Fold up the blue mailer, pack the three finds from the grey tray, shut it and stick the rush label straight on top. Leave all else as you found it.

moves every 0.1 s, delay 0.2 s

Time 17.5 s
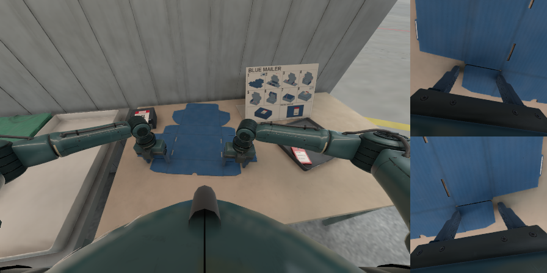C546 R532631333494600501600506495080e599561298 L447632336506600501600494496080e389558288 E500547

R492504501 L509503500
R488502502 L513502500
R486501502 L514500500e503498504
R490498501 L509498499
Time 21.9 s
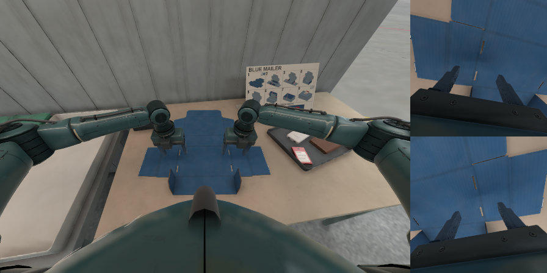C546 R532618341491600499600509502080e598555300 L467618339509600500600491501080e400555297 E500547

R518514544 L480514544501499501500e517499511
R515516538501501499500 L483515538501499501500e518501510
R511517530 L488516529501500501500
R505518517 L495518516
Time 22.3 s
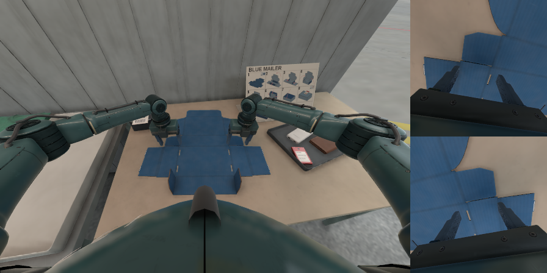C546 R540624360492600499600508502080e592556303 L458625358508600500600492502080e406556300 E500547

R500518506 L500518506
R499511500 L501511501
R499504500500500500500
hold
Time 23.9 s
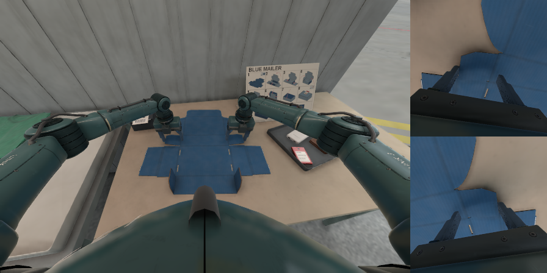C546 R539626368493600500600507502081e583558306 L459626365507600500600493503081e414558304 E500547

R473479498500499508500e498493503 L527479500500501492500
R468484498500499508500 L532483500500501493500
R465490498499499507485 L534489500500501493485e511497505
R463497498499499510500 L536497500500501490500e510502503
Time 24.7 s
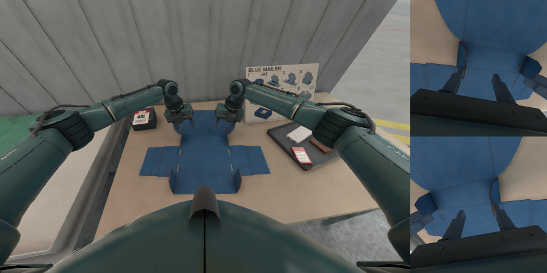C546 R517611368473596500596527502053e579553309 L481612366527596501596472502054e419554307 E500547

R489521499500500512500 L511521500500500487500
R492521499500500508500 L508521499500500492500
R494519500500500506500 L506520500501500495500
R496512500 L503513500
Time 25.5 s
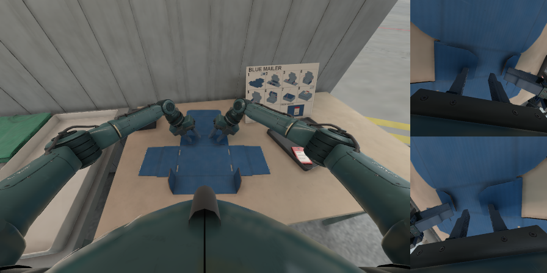C546 R511624367451587499587549502045e578566305 L487625365548587501587452502045e419566303 E500547

R524479496500500482516 L477479495499500518516
R525485485500500481500e512478502 L477486483499500518500
R524492473500500482516e519484497 L476492472500500517516
R531502468500500487500e529492490 L470501468500500513500
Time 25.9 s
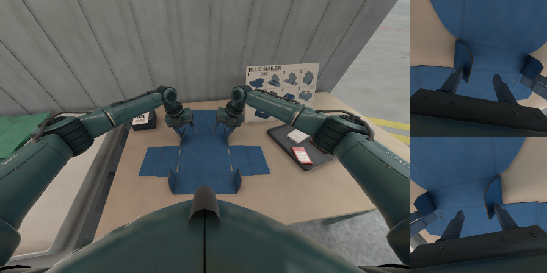C546 R520615365474596499596526502069e580557307 L479615363526597501597474502068e417558305 E500547

R539509471500500493500e536498484 L462510470499500508500
R545514476500500497500e539501479 L456515474499500504500e462499478
R548516479499500498500 L453516478
R549516481 L452515480500500501500
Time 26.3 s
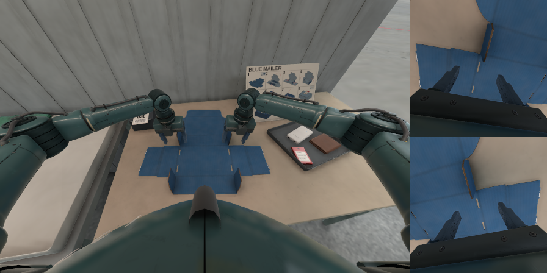C546 R534616353490600501600510502080e593553303 L464617350509600500600491502080e406554301 E500547

R548516481 L453516480
R542517483500500499500 L458517482499500501500
R534518487 L465519485
R519519493 L480520492500500501500
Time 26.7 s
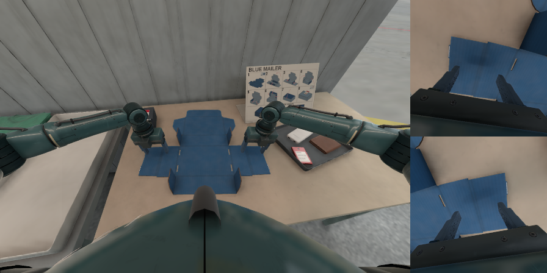C546 R556623344492600500600508501080e609554292 L444624341508600501600492502080e390555289 E500547

R506519497 L494519497
R500512500 L501512500
R500504500
hold
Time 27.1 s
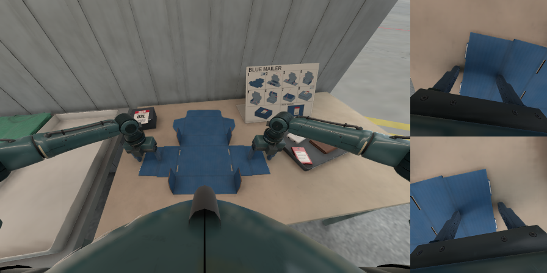C546 R563631341493600500600507502080e613556286 L437632337507600500600493502080e385557283 E500547

hold
R495502500 L505502500
R491502499 L509502500
R487502499 L512501499e504499505
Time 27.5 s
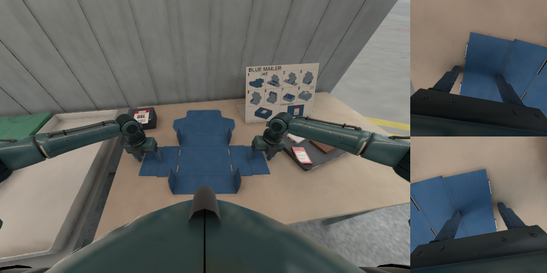C546 R563631341493600500600507502081e613556287 L437632338506600501600494502080e386557283 E500547

R488501499 L512500499
R491499499 L508498500
R493495499 L507494500
R492488500500499503500e501493502 L508488500500501497500
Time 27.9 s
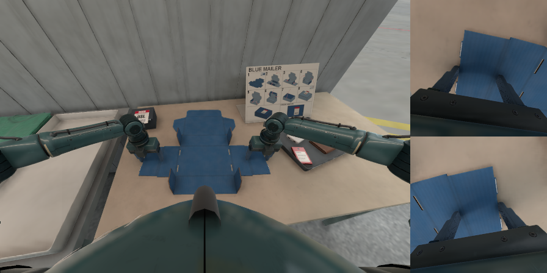C546 R560631341495600500600505501082e612557288 L439632337505600500600495503081e387557285 E500547

R490482500500499504500 L510482500500501495500
R486479500500499506500 L513478500500500493500
R482477500500499508500 L517476500500500492500
R477477499500499509500 L523477500500501492500
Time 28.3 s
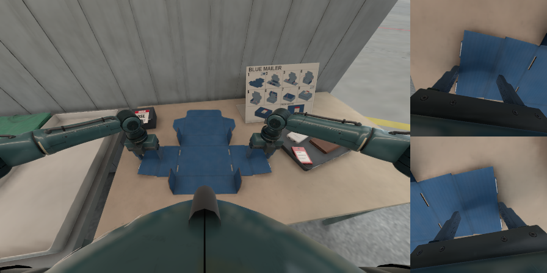C546 R559626341493600500600507502082e613554288 L440626337507600500600493503081e386555284 E500547

R471478499500499508500 L528479500500501492500
R466484499500499507500 L534484501500501493500
R463491499499499508500 L536491501500501493500
R461499499499499512500 L539498501500501489500e509504508
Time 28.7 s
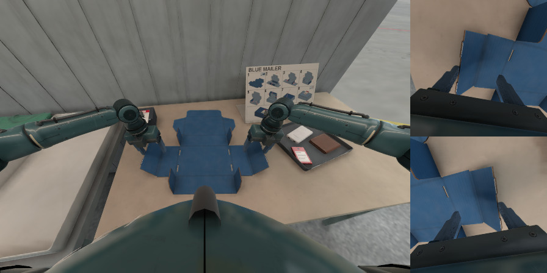C546 R552615341487599500599513501082e613552289 L447616338514599501599486503081e386552285 E500547

R466504499499499513500 L534504501500501486500
R490508499499499506500 L509508500499500494500
R517509500499500497500 L482508500499500504500
R532506501499500491500 L468505500500500509500
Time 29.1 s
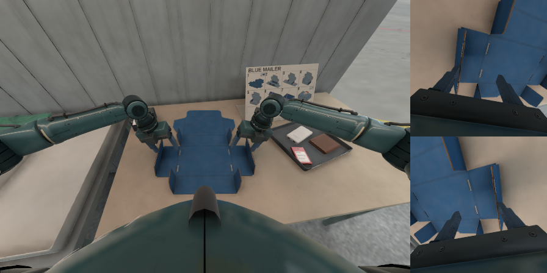C546 R539611341475597501597525502080e609553293 L460612338525597501597475502079e389553290 E500547

R533501501499500490500 L468500500500500509500
R527490501500500492500e507488496 L473489500500500508500
R520483500500500493500e505487498 L480483499500500507500
R511488500e503491499 L490488500
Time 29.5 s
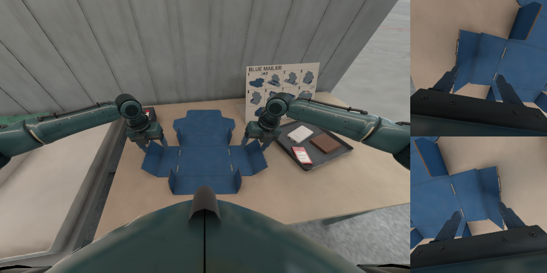C547 R551611341488599500599512502080e612551290 L448612337512599500599488502080e387551286 E500547

L497496501500500501500
hold
hold
hold
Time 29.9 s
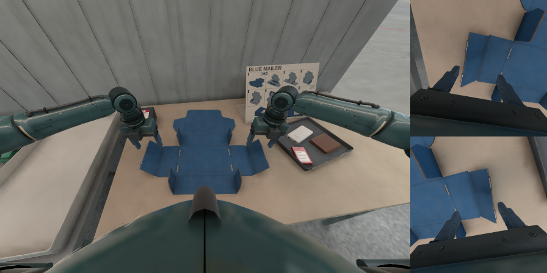C546 R555607341493600500600507502080e613547289 L444608337507600500600493502080e385548286 E500547

hold
R499501499
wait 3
R486501500501488500520 L506500493500512501520
R471502501502477501500 L513499485501523501500
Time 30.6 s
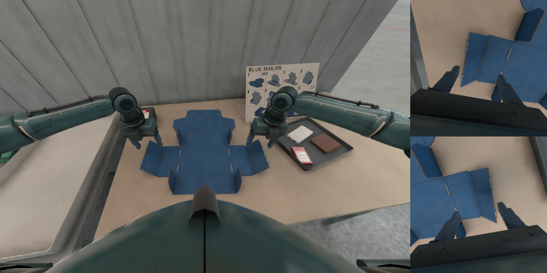C546 R555607341493600500600507502080e613547289 L444608337507600500600493502080e385548286 E500547

R463502501503471501500 L516499482501529501500e502496503
R462502500504470502500 L517499481501530501500
R461502500504469502500 L518498481501531501500
R460502500503469501500 L517499481501531501500
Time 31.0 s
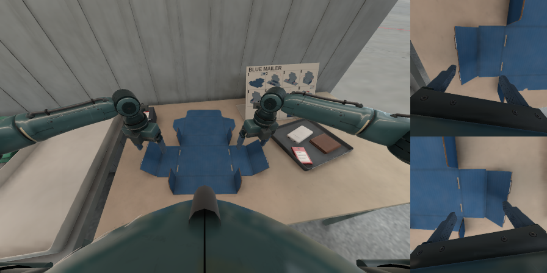C546 R545608341492600500595507530100e608548294 L448607332506600499596494474098e386548287 E500547

R460502500503469501500 L517499481501531501500
R461502500503469502500 L517499480501531501500
R461503500503469502500e472501515 L518498480501531502500
R461503500503469502500e472498514 L518498481501531502500
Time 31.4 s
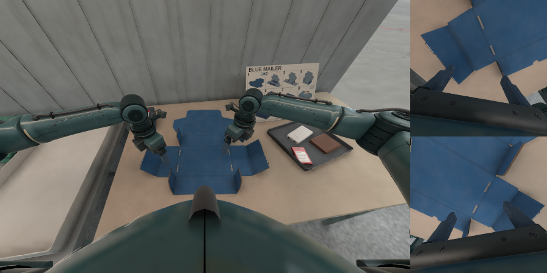C546 R527609341490600501571506570100e597550302 L456607324504600499574497433100e388548289 E500547

R460502500504469502500 L518499481500531501500
R462503500504470502500 L517500481500530501500
R465511500503473501500 L515506483501527501500e511499509
R471522500502477501500 L513513487501523501500
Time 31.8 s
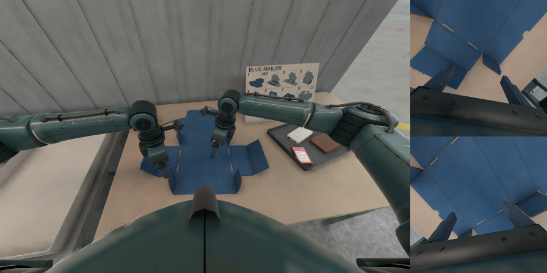C546 R510610341487599500531503595100e584550308 L464606315501600499535499406100e392548292 E500547

R483534499501487501500 L507523494500513500500
R495542499501496501500 L503530498500504500500
R500538500 L500528501
R501529500 L500523502
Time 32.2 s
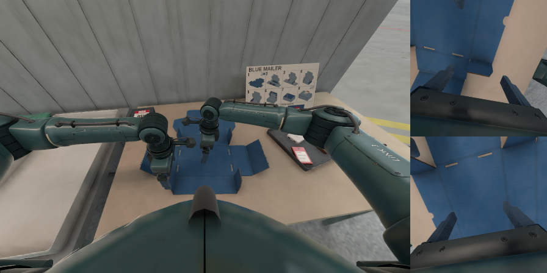C546 R498619341486599499498501600100e573555310 L469612310500600500503500400100e396550295 E500547

R500523500 L500519502
R500521500500500500500 L500517502
R500522499 L500510508
L500501514
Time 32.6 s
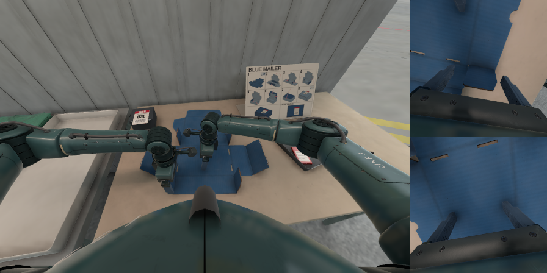C546 R498631342486599501498499600100e571562309 L469622311500600500502500400100e397555295 E500547

L499493514
L499488512
L499486515
L499487518
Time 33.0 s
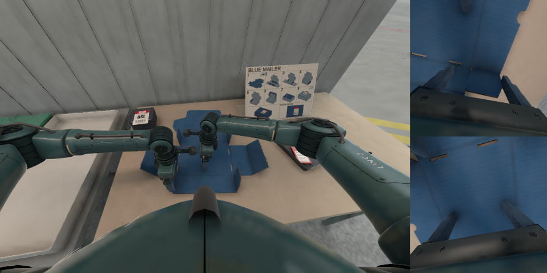C546 R498631342486599501498499600100e570562309 L469624314500600500502500400101e398556296 E500547

L499487520
L498488523
L498490527
L499493529
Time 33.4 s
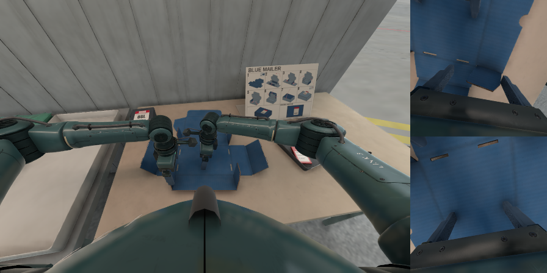C546 R498631342486599501499499600100e570562309 L469617318500600499502499400101e398553298 E500547

L499496532
L498500533
L498505532e508496506
L498509529
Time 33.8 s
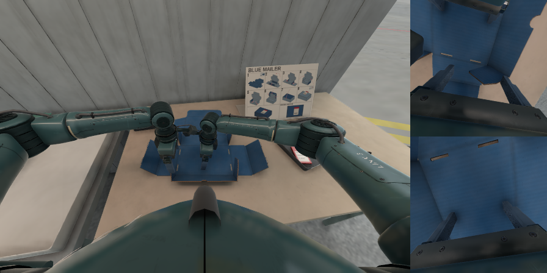C546 R498631342486599501499499600100e570562309 L469613328500600499502499400101e401550300 E500547

L498512525
R501520497499499500460 L498512519501500500500
R501509496e503500499 L499510511
R501495494e506494501
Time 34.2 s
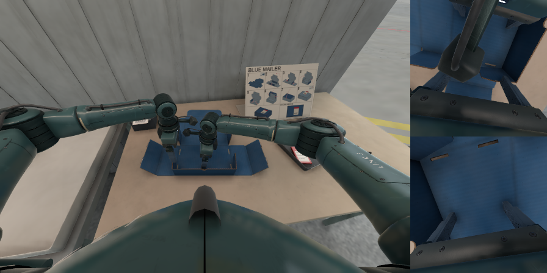C546 R498631342486599501499499600100e570562309 L468614340500600499503499400100e405550303 E500547

R501475491e510487502
R500456492499500501460e510479504
R501452489499500499463
R502457484500500497500
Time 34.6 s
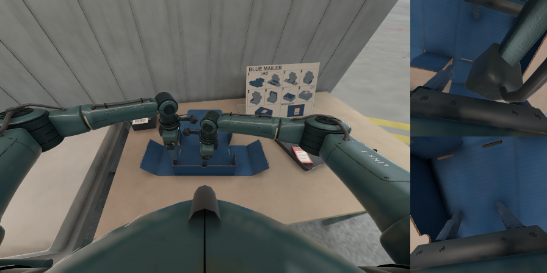C546 R498626339486599500498499600071e573558309 L469615341500600498502498400100e406550302 E500547

R505471471500500494500
R508490460500500491472
R507513464500500491500
R504531476499500494500
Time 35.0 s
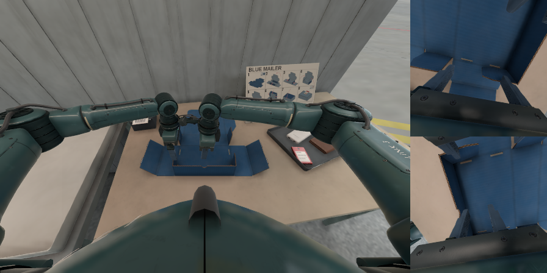C546 R499608331491600500498499600035e576550311 L469615341500600498502498400100e406550302 E500547

R502542488e496518497
R501543497500500499493e496519496
R500536500e495515497
R499526499500500500491
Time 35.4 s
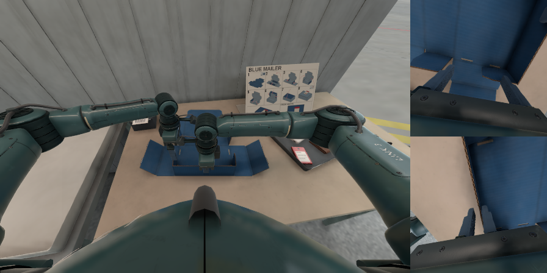C546 R501619319500600500498500600016e575554310 L469615341500600498502498400100e406550302 E500547

R499514500
hold
R500508500499498500500
R500509500
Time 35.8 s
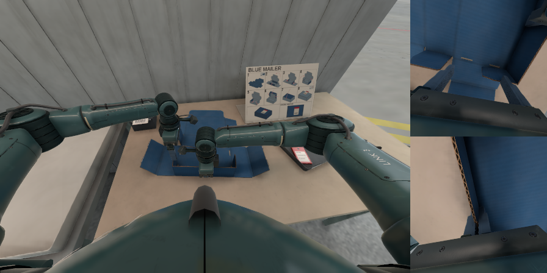C546 R501629320500600501499499600003e573558309 L468615341500600498502498400100e406550303 E500547

R500513500
R500518500
R500524500
R500528500 L499504502
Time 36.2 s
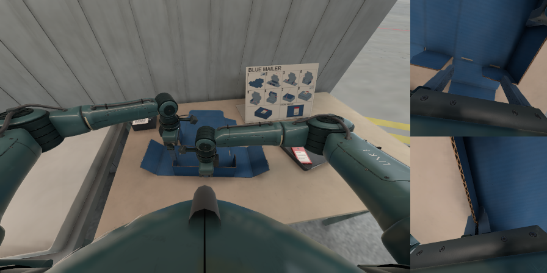C546 R501628320500600500500500600003e573559309 L468615341500600499502499400100e406550303 E500547

R500529499 L499493504
R500502503499500500500 L499503503499500500500
hold
R499496502
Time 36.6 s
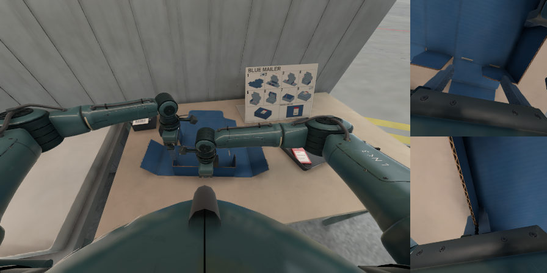C546 R501631320499600501500499600003e573560309 L468614342500600499502499400100e406549303 E500547

hold
hold
hold
R499502500 L501502499501500500495
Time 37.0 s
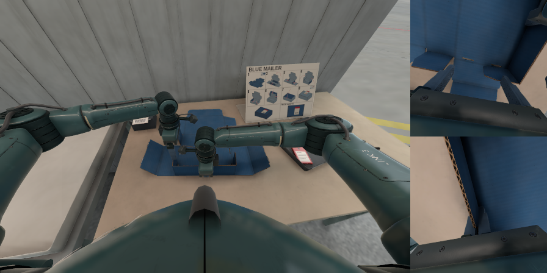C546 R501629320501600500500500600003e573559309 L468614342500600498502498400100e406550302 E500547

R498507500
R499510499500499502500
R501511499500499500500 L500500501501500500505
R501511499 L499491503
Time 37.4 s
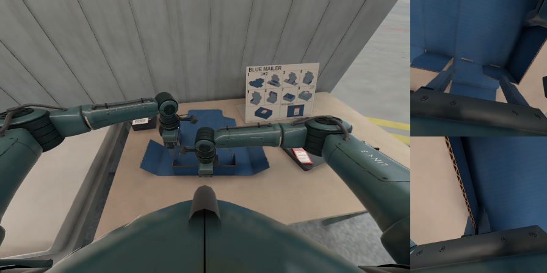C546 R501630320499600500500500600003e573560309 L468615341500600498502498400095e406550302 E500547

L499482507502501499495
L499482522
L498490536
L499496544
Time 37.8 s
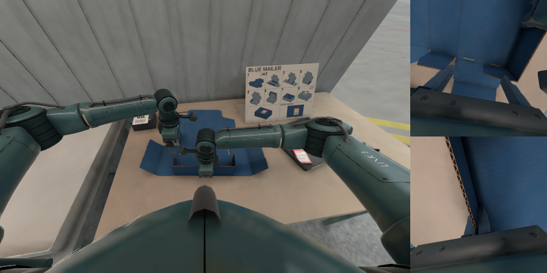C546 R500631321498600501500499600003e573560309 L468611343500600500501500400096e406548303 E500547

L499500544
L499501538e525496510
L499501529
L499501516
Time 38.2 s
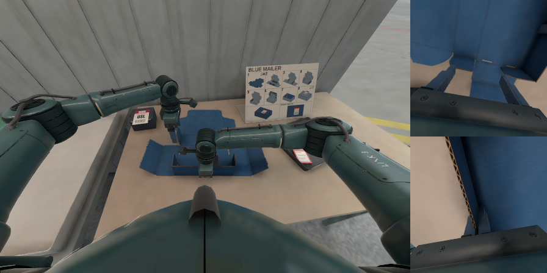C546 R500630321498600501500499600003e573560309 L468608360500600500501500400095e414547307 E500547

hold
L500501502
hold
L500503502500500500495
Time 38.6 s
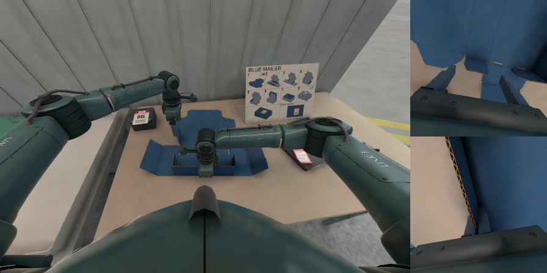C546 R500631321498600501500499600003e573560309 L467608367500600501501501400095e420546309 E500547

R501512499 L500512502
R501513499 L500521502
R501514499 L499527503
R501515499 L499529503500501500500
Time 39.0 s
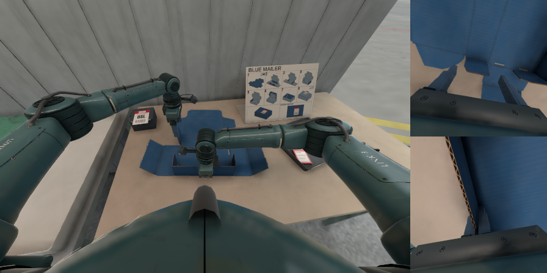C546 R500631321498600501500499600003e573560309 L467611368500600501501501400090e421547309 E500547

R501516499 L499530503
R501517499 L500527502
R501518499 L499516496
L499504491500500500493
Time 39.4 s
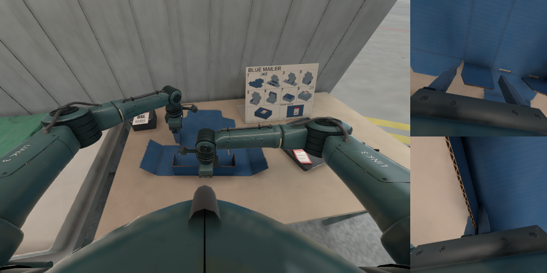C546 R500631321498600501500499600003e573560309 L467623369500600501500501400090e423553309 E500547

L498494491
L499489491e490491500
L500488489
L500489486498500500496
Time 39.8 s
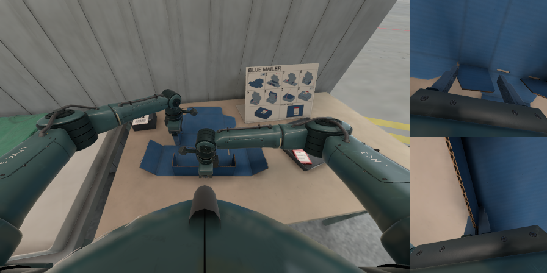C546 R500631321498600501500499600003e573560309 L467623366500600503500503400084e421554308 E500547

L500491484497500500500
L500493481496501501494
L500494477
L500496474495501500494
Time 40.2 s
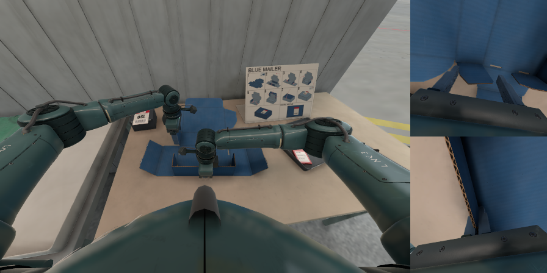C546 R500631321498600501499499600003e573560309 L467616360500600503500503400076e415550307 E500547

L500500471494502500500
L500504470494502500500
L500508472
L500512476496501500500
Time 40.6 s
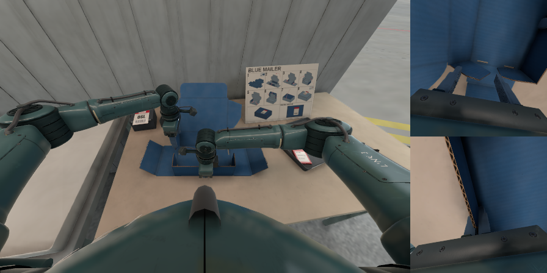C546 R500631321498600501499499600003e573561309 L467613351500600501498501400071e410549305 E500547

L499514481e492503495
L499515486498500500500
L499516492500499500500
L499516495500499500500
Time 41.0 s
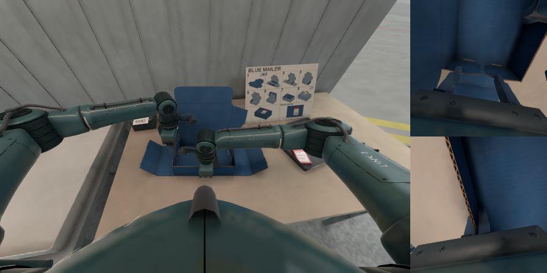C546 R500631321498600502499498600003e573561309 L468615342500600500497500400070e405550303 E500547

L499517494
hold
hold
R500507500500499499513
